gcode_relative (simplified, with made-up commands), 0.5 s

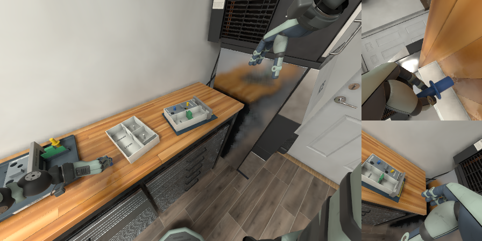R 445 -285 1457, 0 1 -100, 100 0 0, 81, tips 13 -10 103, 18 89 104, 3 90 105, -11 90 102. L 447 273 1093, 83 -21 -52, 24 97 -1, 4, tips 14 -27 104, 14 -50 105, 6 -38 53, -8 -36 47. Base. Head -8 43. Camera 135 -11 1579, 72 -10 -68, -14 -99 0

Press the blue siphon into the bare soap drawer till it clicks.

T1 G91 G1 X0.4 Y0.2 Z-0.1
T2 G91 G1 X0.5 Y-0.3 Z-3.9 A0.5 B-0.1 C0.0 S0.0
T2 M100 (thumb) -1.6 -0.1 0.1
